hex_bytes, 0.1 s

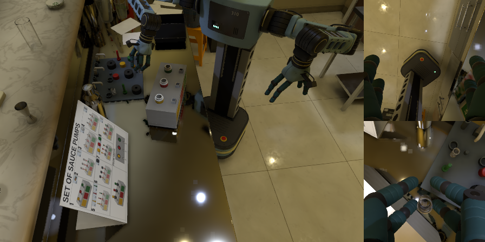R -212 788 923, -36 90 -25, -58 0 81, 14, tips 18 -15 131, 19 15 131, -19 18 132, -19 -16 132. L 380 662 634, 0 100 0, -96 0 -27, 112, tips 19 66 131, 19 -66 131, -19 -66 131, -19 66 131. Base. Camera 1000, 0 80 60, 100 0 0

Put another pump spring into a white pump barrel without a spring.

79370379A800800800E04800800800800800800800800800800800800800800800800800800000800800800800800800800800800800800800800800800
